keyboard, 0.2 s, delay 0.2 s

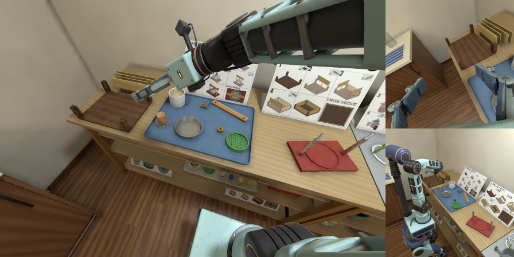R -122 271 379, -77 57 29, 45 17 88, 113. Base. Head 18 51. Camera 616, 0 77 63, 100 0 0

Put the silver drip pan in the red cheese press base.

> d14 f31 w18 k6 q1 l5 x41
